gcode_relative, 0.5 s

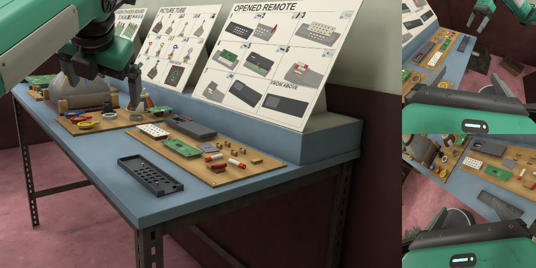R 520 -226 171, 21 62 -76, 76 -59 -27, 110. L 412 81 243, 29 -76 -58, -94 -33 -4, 110. Camera 397 -886 292, 41 86 -30, 90 -43 0

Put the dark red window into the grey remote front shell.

T1 G91 G1 X37.8 Y6.0 Z-32.6 A-8.5 B6.8 C-13.5 S110.0
T2 G91 G1 X0.1 Y0.4 Z-0.1
